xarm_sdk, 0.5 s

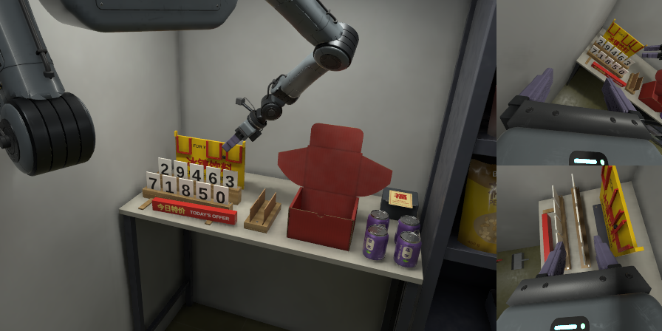R 332 -473 227, 59 34 -73, 50 -86 0, 54. L 293 98 418, 58 -50 -64, -56 -82 13, 94. Base. Camera -708 348 711, 69 -61 -39, -65 -76 4
right.set_servo_cartesian([331.8, -472.8, 226.7, 179.8, -43.2, 30.4])
right.set_gripper_position(488)
left.set_servo_cartesian([293.3, 97.7, 418.4, 168.8, -49.3, -25.8])
left.set_gripper_position(850)
base.move(0.0, 0.0, 0.0)

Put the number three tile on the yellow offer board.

right.set_servo_cartesian([330.9, -471.9, 206.8, 179.9, -43.1, 30.4])
right.set_gripper_position(307)
left.set_servo_cartesian([293.2, 97.8, 418.2, 168.8, -49.2, -25.8])
